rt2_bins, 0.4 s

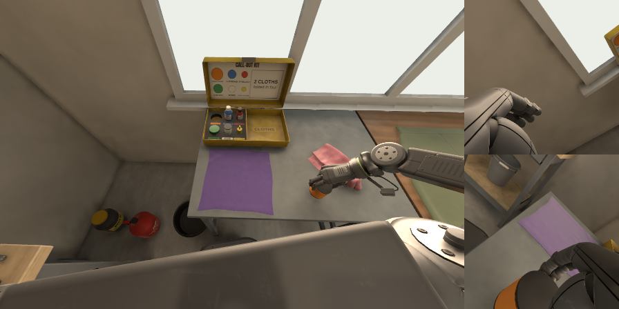R 282 -358 75, 0 0 -100, 17 99 0, 51, tips 13 6 105, 20 70 105, 5 70 105, -8 34 51, -17 32 46. L 446 352 565, 0 0 -100, -100 0 0, 81, tips 13 10 103, 18 -89 104, 3 -90 105, -11 -90 102, -24 -88 86. Base. Head -9 56. Camera 122 -11 596, 55 -8 -83, -15 -99 0

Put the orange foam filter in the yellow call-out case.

0 128 128 180 128 128 128 145 128 128 128 128 128 128 128 128 128 128 129 127 128 129 127 128 128 128 128 128 128 0 128 128 128 128 128 128 128 128 128 128 128 128 128 128 128 128 128 128 128 128
